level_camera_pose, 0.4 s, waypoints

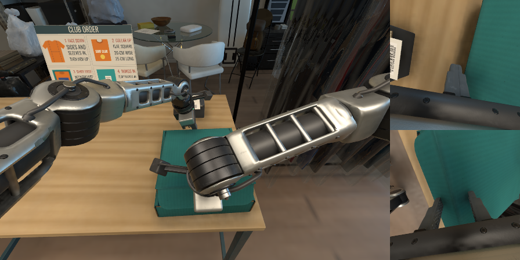R 17 377 217, -2 92 38, -5 -39 92, 49. L -3 441 512, 25 93 26, 5 26 -97, 0. Base. Head 0 42. Camera 1308, 0 67 74, 100 0 0
R504594304498592538495461592049 L499610378525593526505526403000 B500500500 E500500

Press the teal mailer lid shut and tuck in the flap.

R504595304498592540495460591049 L499611378525593526505526404000 E500501
